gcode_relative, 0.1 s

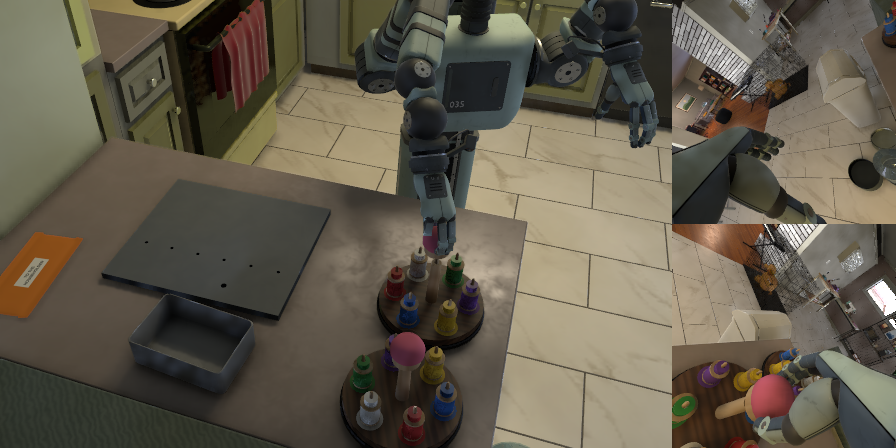R 598 -185 178, -1 1 -100, 100 6 -1, 45, tips 13 10 104, 20 69 105, 6 67 105, -8 36 47. L 446 168 280, 0 0 -100, -96 -29 0, 81, tips 13 10 103, 18 -89 104, 3 -89 105, -11 -90 102. Base. Camera 1383 -436 910, -75 7 -66, 9 100 0

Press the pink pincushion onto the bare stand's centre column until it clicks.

T1 G91 G1 X1.1 Y1.0 Z-2.8 A0.0 B-0.1 C0.2 S30.4
